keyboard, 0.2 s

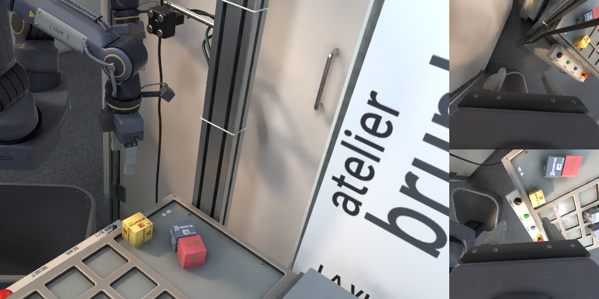R -137 593 806, 0 100 1, 46 1 -89, 78. L -167 562 1164, 23 93 -28, -20 -23 -95, 78. Camera 792, 7 56 82, 99 -13 0

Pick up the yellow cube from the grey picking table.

R> d17 f36 s15 q6 L> a10 f2 s32 k5 e5 l5
